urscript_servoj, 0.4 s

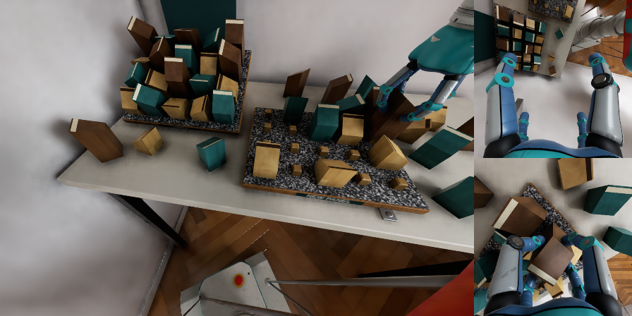R joints 37 101 -64 132 -101 60 78, 276 -433 108, 1 -1 -100, -84 54 -1, 38, tips 0 -25 122, 25 0 122, 0 26 122, -26 0 122. L joints 129 26 -84 54 -53 106 -95, 448 14 515, 0 0 -100, -89 -45 0, 126, tips 0 73 123, 73 0 123, 0 -73 123, -73 0 123. Torso joints 494. Base. Head -23 50. Camera 147 -30 283, 59 -25 -77, -39 -92 0
servoj([0.6468, 1.7711, -1.1240, 2.3052, -1.7616, 1.0527, 1.3642]) # right
rq_move(178) # right
set_thumb([0.000, -0.025, 0.122]) # right
set_index([0.025, 0.000, 0.122]) # right
set_middle([0.000, 0.026, 0.122]) # right
set_ring([-0.026, 0.000, 0.122]) # right
servoj([2.2454, 0.4576, -1.4716, 0.9386, -0.9272, 1.8421, -1.6583]) # left
rq_move(0) # left
set_thumb([0.000, 0.073, 0.123]) # left
set_index([0.073, 0.000, 0.123]) # left
set_middle([0.000, -0.073, 0.123]) # left
set_ring([-0.073, 0.000, 0.123]) # left
set_torso([0.494])
set_base([0.000, 0.000, 0.0000])
set_head([-0.3974, 0.8713])

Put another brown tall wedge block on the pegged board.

servoj([0.6273, 1.7439, -1.1354, 2.2864, -1.7968, 1.0398, 1.3728]) # right
rq_move(208) # right
set_thumb([0.000, -0.006, 0.113]) # right
set_index([-0.001, 0.000, 0.109]) # right
set_middle([0.000, -0.001, 0.109]) # right
set_ring([0.001, 0.000, 0.109]) # right
servoj([2.2453, 0.4582, -1.4715, 0.9395, -0.9271, 1.8419, -1.6580]) # left
set_base([0.000, 0.000, -0.0003])
set_head([-0.3955, 0.8699])
